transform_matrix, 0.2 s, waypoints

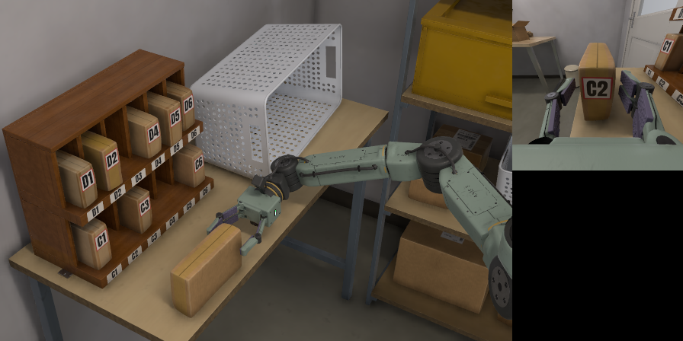R 814 36 72, 3 99 -12, 100 -3 0, 74. Base. Camera 210 920 1037, 42 -69 -59, -85 -52 1
matrix: 0.003 1.000 0.028 0.814 0.124 -0.028 0.992 0.036 0.992 0.000 -0.124 0.072; gripper: 0.074
base: 0.000 0.000 0.000

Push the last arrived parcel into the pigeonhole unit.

gripper: 0.034
